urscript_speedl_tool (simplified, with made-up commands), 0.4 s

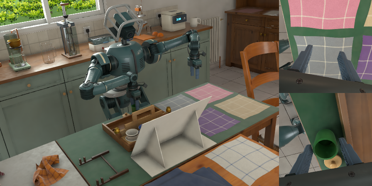R -107 850 1698, 0 100 0, 51 0 -86, 56. L 312 722 1834, 0 100 1, 34 1 -94, 54. Base. Camera 901, -4 41 91, 100 9 0

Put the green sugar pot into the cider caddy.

right: speedl(in_tool([0.000, 0.000, 0.000, 0.00, 0.00, 0.00]), a=5)
right: rq_move(135)
left: speedl(in_tool([0.000, 0.000, 0.000, 0.00, 0.00, 0.00]), a=5)
left: rq_move(130)
set_base([0.000, 0.000, 0.000])
